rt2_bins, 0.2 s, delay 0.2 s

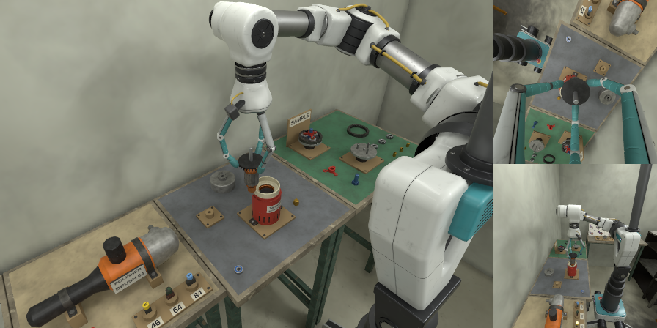R 395 84 229, 0 0 -100, 100 -4 0, 54, tips 0 -32 198, 29 17 199, -29 17 199. Camera -57 424 662, 64 -46 -61, -60 -80 -2

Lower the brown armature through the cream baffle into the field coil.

0 129 122 123 128 128 128 198 128 128 128 128 128 128 128 128 128
